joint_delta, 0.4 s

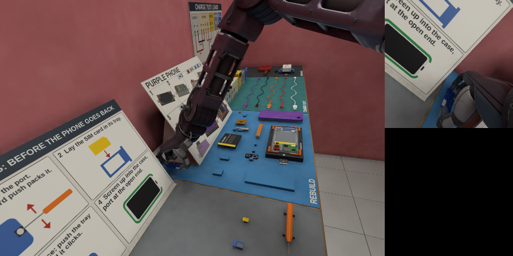R joints 26 114 -90 100 16 -19 128, 189 -631 834, 0 0 -100, 47 -88 0, 25, tips 13 14 91, 14 65 92, 5 37 56, -8 34 51, -18 33 46. Torso joints 637. Base. Camera 404 -184 1201, -49 -75 -45, -79 59 -12

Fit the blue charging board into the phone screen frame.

R563589440646447441519485t500503499i501495499m500500499r500501498l500501499 B500500500
